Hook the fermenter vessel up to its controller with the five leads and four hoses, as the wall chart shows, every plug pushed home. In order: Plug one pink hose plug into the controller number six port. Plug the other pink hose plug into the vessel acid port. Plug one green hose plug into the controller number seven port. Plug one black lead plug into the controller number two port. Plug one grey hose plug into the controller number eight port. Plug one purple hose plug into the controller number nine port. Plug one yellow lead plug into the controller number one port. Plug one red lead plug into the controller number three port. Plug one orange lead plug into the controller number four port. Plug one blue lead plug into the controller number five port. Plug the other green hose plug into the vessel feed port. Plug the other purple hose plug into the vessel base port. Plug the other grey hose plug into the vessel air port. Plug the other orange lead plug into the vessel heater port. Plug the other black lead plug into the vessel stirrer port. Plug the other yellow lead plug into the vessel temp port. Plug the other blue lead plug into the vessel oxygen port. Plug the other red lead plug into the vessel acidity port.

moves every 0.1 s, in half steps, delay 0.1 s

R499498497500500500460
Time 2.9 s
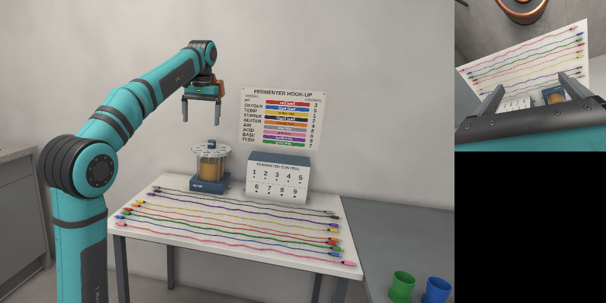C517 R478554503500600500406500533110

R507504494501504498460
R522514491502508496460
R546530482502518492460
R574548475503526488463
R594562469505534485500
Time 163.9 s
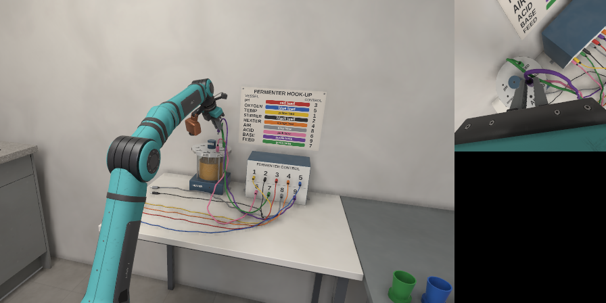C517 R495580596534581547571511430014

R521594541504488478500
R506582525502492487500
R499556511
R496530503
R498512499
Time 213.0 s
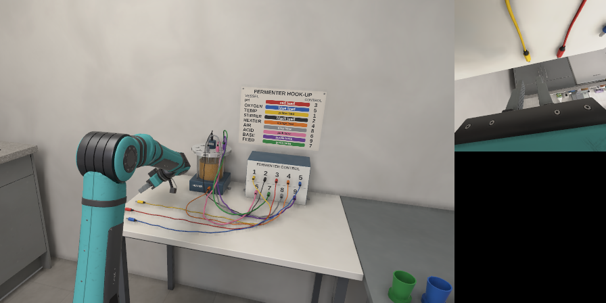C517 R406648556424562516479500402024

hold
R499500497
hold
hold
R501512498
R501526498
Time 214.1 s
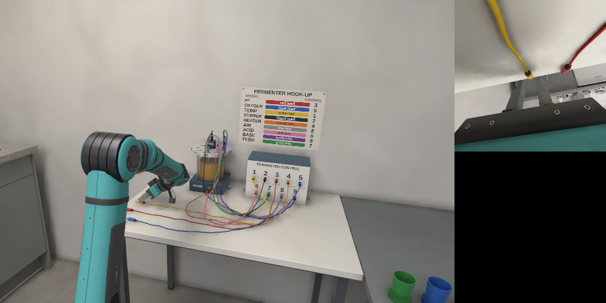C517 R406659556423561517479500402024

R501508498
hold
hold
hold
hold
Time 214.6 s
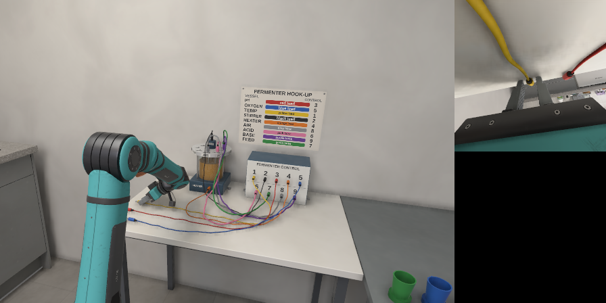C517 R405661556423562517479500402024

R501496498500500500475
hold
hold
hold
R501488498
R501472498
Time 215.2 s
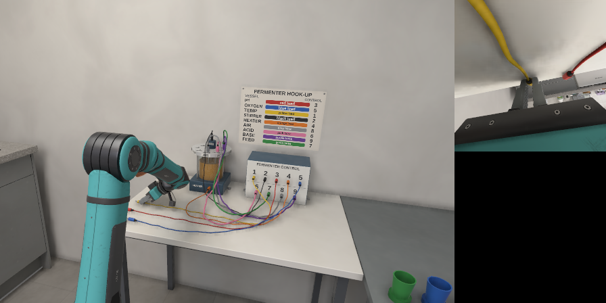C517 R406661556423562517479500402010

R506444501501498498500
R511416505501496494500
R523396513501494485500
R536388522500490476500
R551392528500488467500
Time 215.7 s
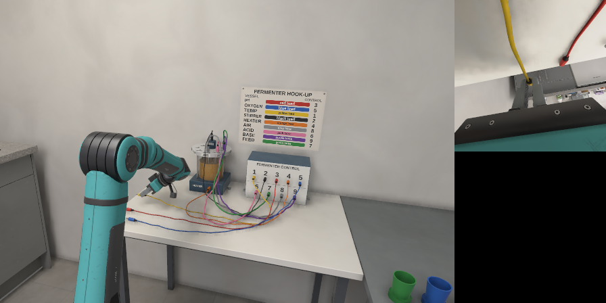C517 R407650557425564516480501402010

R559406535501486461500
R564422537501486456500
R565434540502486454500
R565440540500488453500
R567442541500488453500
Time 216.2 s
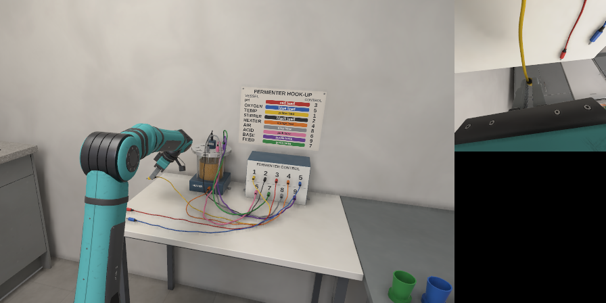C517 R418632564443582509490505401010

R567442541501490452500
R569442541503490453500
R568444543503492453500
R567442545501492452500
R567442545501492452500
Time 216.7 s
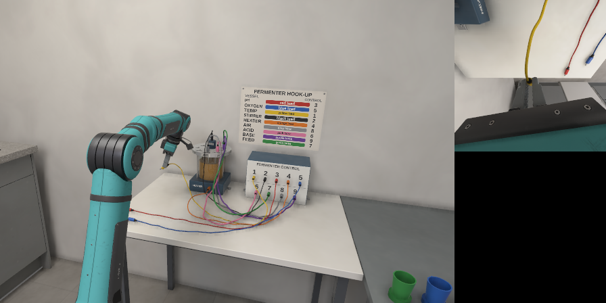C517 R432621573472596507500507400010

R569440546501492452500
R569440546501494452500
R568438548501494452500
R565438549499496451500
R565438549499496451500
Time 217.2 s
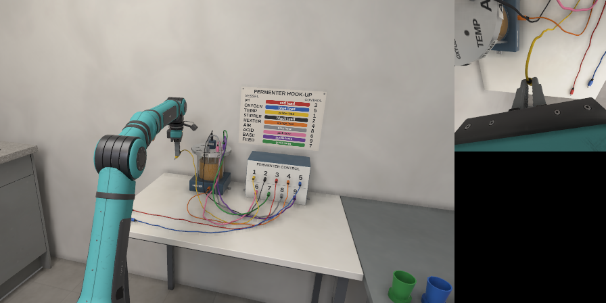C517 R446609582505600506507506400010

R565436549499496451500
R565434549501496452500
R564436548502498450500
R563440550502498450500
R559462548501500452500
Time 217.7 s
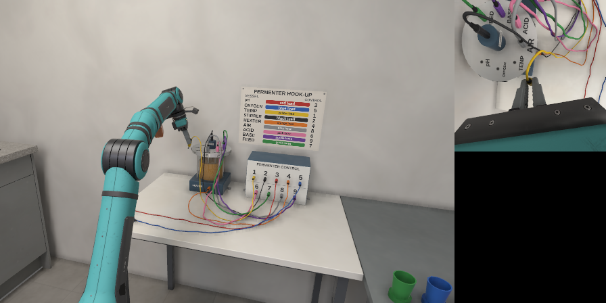C517 R459597593537593506511502401010

R555492544502500459500
R542520533502500468500
R526534519
R514532509501500489500
R506520501
